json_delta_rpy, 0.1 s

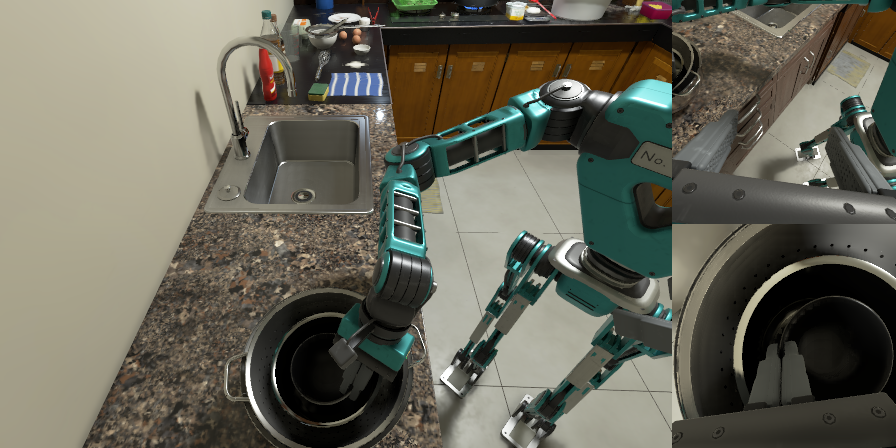R 635 -187 94, 42 1 -91, 25 -96 10, 6. L 367 36 280, -20 -75 -63, -96 29 -4, 94. Camera 773 -52 639, -46 -53 -71, -74 68 -3

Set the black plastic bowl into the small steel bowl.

{"right": {"grip": 0.14}}
